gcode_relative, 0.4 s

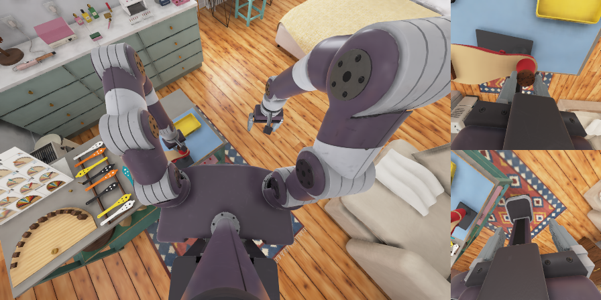R 319 -145 1221, 0 0 -100, 0 -100 0, 94. L 307 257 1017, 1 0 -100, 58 -82 1, 37. Base. Camera -1 2 1777, 36 1 -93, 2 -100 0

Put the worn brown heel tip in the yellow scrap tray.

T2 G91 G1 X0.3 Y0.3 Z10.9 A0.0 B0.0 C0.0 S0.4
